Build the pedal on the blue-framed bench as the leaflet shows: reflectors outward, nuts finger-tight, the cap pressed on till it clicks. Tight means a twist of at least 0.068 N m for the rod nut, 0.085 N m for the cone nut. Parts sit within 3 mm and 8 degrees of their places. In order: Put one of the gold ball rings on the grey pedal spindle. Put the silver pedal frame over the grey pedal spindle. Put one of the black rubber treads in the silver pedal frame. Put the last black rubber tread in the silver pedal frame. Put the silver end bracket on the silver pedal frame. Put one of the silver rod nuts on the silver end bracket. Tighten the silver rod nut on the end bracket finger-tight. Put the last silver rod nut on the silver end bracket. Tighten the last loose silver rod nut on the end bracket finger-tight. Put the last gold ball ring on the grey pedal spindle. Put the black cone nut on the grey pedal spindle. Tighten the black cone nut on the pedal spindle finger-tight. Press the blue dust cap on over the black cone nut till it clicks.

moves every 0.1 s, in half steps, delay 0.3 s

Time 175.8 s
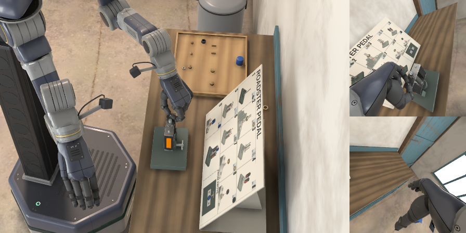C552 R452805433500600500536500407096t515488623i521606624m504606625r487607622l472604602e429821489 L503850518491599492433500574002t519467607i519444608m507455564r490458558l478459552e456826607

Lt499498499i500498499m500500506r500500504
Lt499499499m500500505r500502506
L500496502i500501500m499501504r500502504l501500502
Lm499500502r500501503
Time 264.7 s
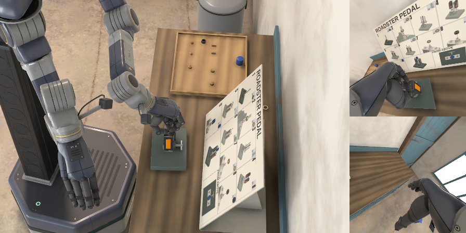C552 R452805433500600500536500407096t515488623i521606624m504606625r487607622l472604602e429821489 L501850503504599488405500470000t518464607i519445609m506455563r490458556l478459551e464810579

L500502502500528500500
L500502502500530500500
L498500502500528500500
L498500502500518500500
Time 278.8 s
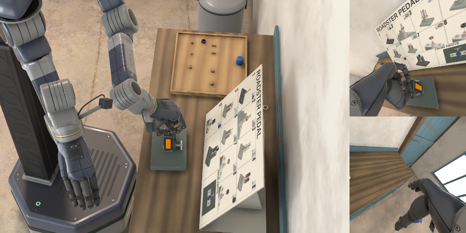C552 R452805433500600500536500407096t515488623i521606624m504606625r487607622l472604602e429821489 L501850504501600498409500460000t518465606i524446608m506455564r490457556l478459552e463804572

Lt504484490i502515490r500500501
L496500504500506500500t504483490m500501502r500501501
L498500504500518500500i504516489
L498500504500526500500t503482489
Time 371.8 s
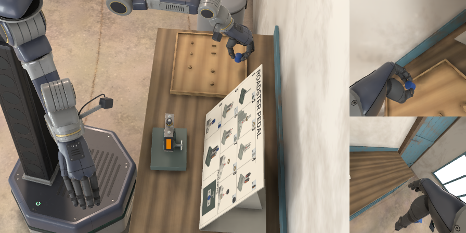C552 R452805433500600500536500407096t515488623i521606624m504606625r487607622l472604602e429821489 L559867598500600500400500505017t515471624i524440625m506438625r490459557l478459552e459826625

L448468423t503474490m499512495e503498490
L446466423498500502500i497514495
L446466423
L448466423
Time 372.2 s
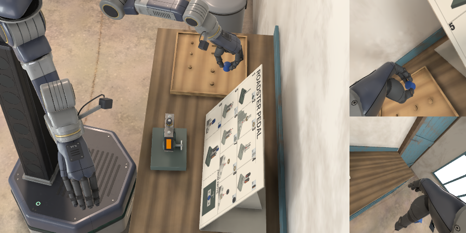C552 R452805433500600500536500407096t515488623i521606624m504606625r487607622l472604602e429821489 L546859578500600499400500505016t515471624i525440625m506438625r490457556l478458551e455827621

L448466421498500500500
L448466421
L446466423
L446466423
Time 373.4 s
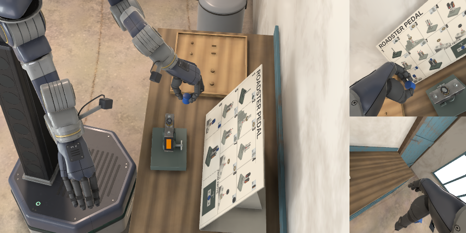C552 R452805433500600500536500407096t515488623i521606624m504606625r487607622l472604602e429821489 L512837526500600497400500504016t515470624i525440625m505438625r490457556l478458551e466819598

L478510471
L489526491
L496520500
L498508502
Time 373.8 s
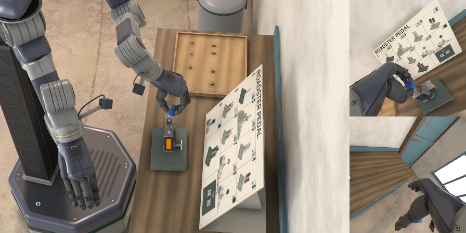C552 R452805433500600500536500407096t515488623i521606624m504606625r487607622l472604602e429821489 L502833512500600496400500505016t515470624i525440625m505438625r490457556l478458551e468813587

hold
L498498502
hold
hold
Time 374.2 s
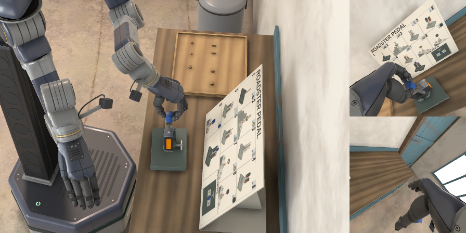C552 R452805433500600500536500407096t515488623i521606624m504606625r487607622l472604602e429821489 L501837510499600496400500505016t515470624i525440625m505438625r490457556l478458551e466813587

hold
L500498504
Lt502476491i496516494m501512495
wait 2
L494502502502498496500t504466485i496521491m499516492
L492504500504498494500t505463483i496522490m499518491
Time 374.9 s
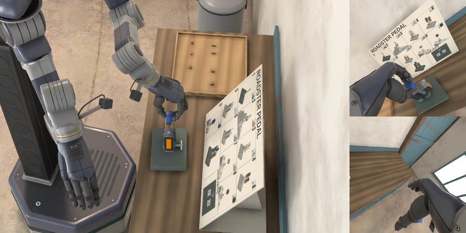C552 R452805433500600500536500407096t515488623i521606624m504606625r487607622l472604602e429821489 L501837510499600496400500505016t515470624i524440625m506438625r490457556l478458551e466813587

L494510500502500496500t506463483
L498514502
L500518504
L498518504
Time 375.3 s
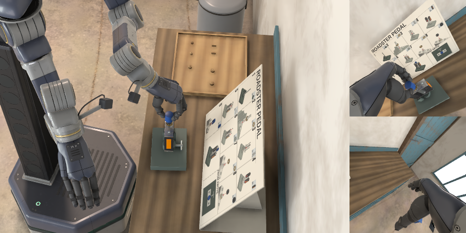C552 R452805433500600500536500407096t515488623i521606624m504606625r487607622l472604602e429821489 L501837510502600498400502504016t513470624i522440625m507438625r490457556l478458551e466813587

L498514502
L498516502
L498518502t507461482i500521491m497516493
L498522502
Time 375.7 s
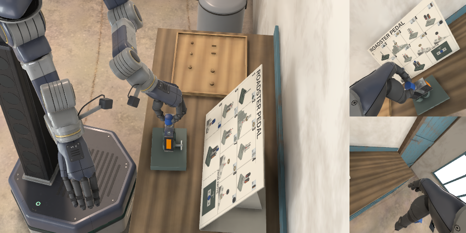C552 R452805433500600500536500407096t515488623i521606624m504606625r487607622l472604602e429821489 L501841510503600497400503504017t513472624i520440625m508438624r490457556l478458551e465814588

L498516504
L496510504
hold
hold
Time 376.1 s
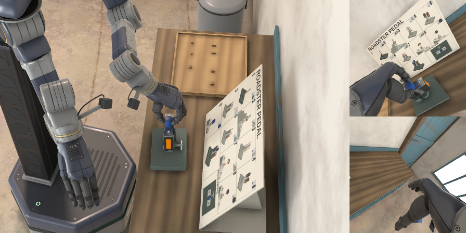C552 R452805433500600500536500407096t515488623i521606624m504606625r487607622l472604602e429821489 L501843509503600497400503505016t515471624i521441625m506439624r490457556l478458551e465815588

hold
L496504504t504465484i499520491m499515493
L498500504t502472489i500516493m500512495
L498496504t501476492i500514495m500510496
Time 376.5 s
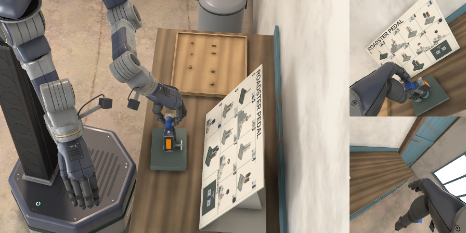C552 R452805433500600500536500407096t515488623i521606624m504606625r487607622l472604602e429821489 L501844510503600497400503505016t515471624i521440625m506438624r490457556l478458551e465815588

L498492502t501480493i499511496m501508497
Lt500482495i498510497
Lt500483495i499509497m500508497
Lt500485496i499508497m499507497
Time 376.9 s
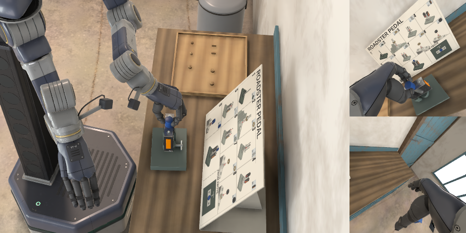C552 R452805433500600500536500407096t515488623i521606624m504606625r487607622l472604602e429821489 L501843510502600498400502504016t515471624i524441625m506438625r490457556l478458551e465815588

hold
Lt500489497i499505498m500505498
Lt500496499i500502499m501502499
Lt500501500i500499500m501499500
Lt500502500i500498500m500498500
Lt500503500i500497500m500497500
Lt500504500i500496500m500496500
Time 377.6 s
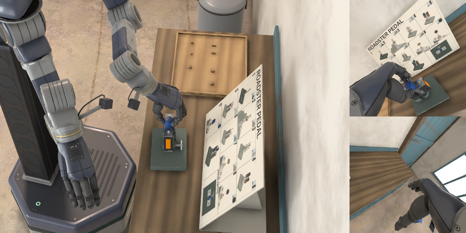C552 R452805433500600500536500407096t515488623i521606624m504606625r487607622l472604602e429821489 L501843509502600497400502504018t514472624i524441625m506437625r490457556l478458551e465815588

Lt501511500i500486500m500489500r500502504l500502504
Li499484500m500488500r500501504l500501503
Lr500502507l501502506
Ll501500503
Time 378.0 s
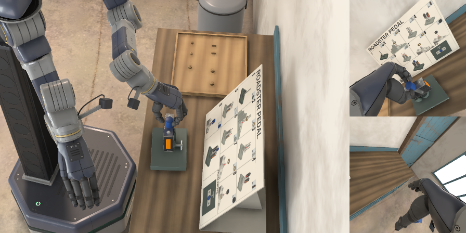C552 R452805433500600500536500407096t515488623i521606624m504606625r487607622l472604602e429821489 L501842509502600497400503504026t514476624i525436625m506432626r490457556l478458551e465815588

Lr500500503l500500503
Lr500500502l500500502
Lr500500502
hold
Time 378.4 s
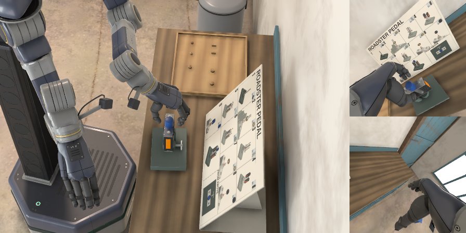C552 R452805433500600500536500407096t515488623i521606624m504606625r487607622l472604602e429821489 L501843509502600497400502504047t515484624i524422625m506422626r490459563l479460556e465815588

L498494504r500500502l500500501
L498474504
L496452502
L482438503l501501501
L466434504
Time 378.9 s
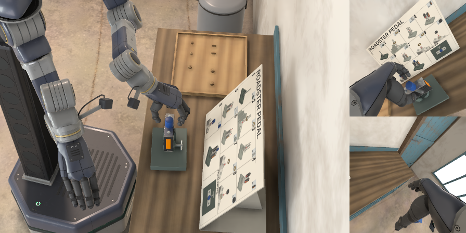C552 R452805433500600500536500407096t515488623i521606624m504606625r487607622l472604602e429821489 L501840510502600497400502504048t515485624i524421625m506421626r490459566l478460559e465814587

L450438505
L444446505
L448460507e499488482
L460472506
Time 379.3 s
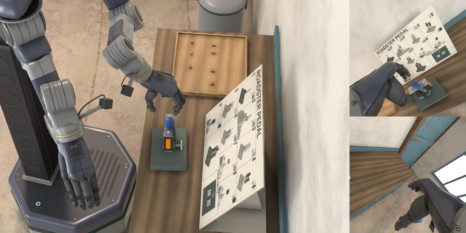C552 R452805433500600500536500407096t515488623i521606624m504606625r487607622l472604602e429821489 L496828510502600497400503504048t515485624i524421625m506421626r490459566l479461560e466812584

L480484503
L494494502
hold
hold
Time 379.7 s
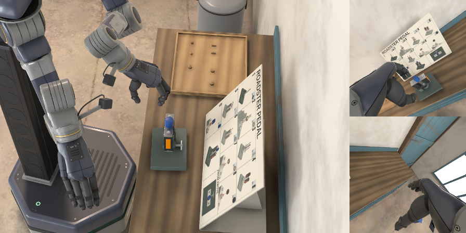C552 R452805433500600500536500407096t515488623i521606624m504606625r487607622l472604602e429821489 L486820511503600497400503505048t515485624i524421625m506421626r490459566l479461560e465810580

hold
hold
hold
hold
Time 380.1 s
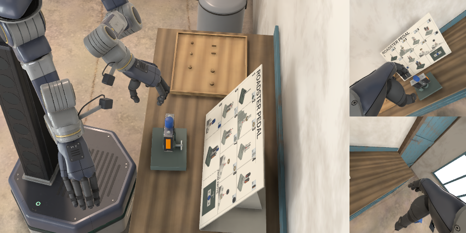C552 R452805433500600500536500407096t515488623i521606624m504606625r487607622l472604602e429821489 L486820511502600497400502505048t515485624i524421625m506421626r490459566l479461560e465810580

hold
hold
hold
hold
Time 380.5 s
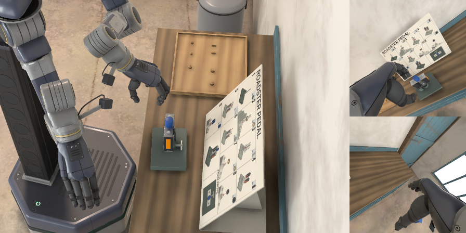C552 R452805433500600500536500407096t515488623i521606624m504606625r487607622l472604602e429821489 L486820511502600497400502505048t515485624i524421625m506421626r490459566l479461560e465810580

done
